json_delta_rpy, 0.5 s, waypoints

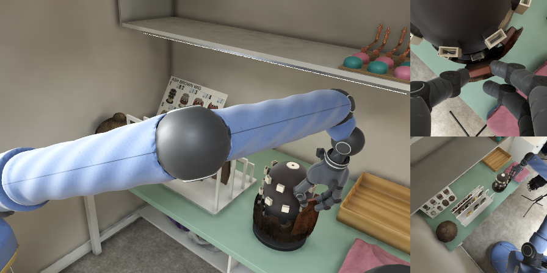R 316 -1056 233, 26 9 -96, 17 -98 -5, 21, tips 0 -23 177, 15 24 179, -15 17 177. Base. Camera -482 -799 850, 88 9 -47, 12 -99 5

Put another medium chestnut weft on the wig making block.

{"arm": {"position": {"x": 17.1, "y": 8.2, "z": -9.6}, "rotation": {"roll": -0.3, "pitch": -0.6, "yaw": 0.5}, "grip": 0.04, "thumb": {"thumb_x": 0.0, "thumb_y": 4.8, "thumb_z": -1.4}, "index": {"index_x": 0.0, "index_y": -7.3, "index_z": -2.6}, "middle": {"middle_x": 0.0, "middle_y": -0.5, "middle_z": 0.0}}}
